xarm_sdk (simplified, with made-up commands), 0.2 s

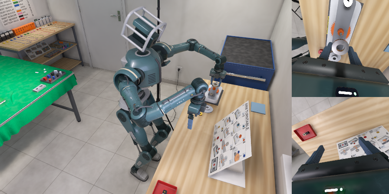R 487 -252 316, 0 0 -100, 0 100 0, 110. L 452 384 146, 0 0 -100, 100 5 0, 51. Base. Camera 669 -992 1037, -42 67 -61, 86 51 -3
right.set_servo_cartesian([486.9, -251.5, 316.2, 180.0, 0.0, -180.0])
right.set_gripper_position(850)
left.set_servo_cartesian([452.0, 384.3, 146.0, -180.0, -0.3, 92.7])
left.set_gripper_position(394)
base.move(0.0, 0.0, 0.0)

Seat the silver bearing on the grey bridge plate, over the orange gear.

right.set_servo_cartesian([486.9, -251.6, 316.5, 180.0, 0.0, -180.0])
left.set_servo_cartesian([444.4, 414.4, 148.0, -179.9, -0.4, 92.8])
left.set_gripper_position(307)
base.move(0.0, -0.1, 0.0)
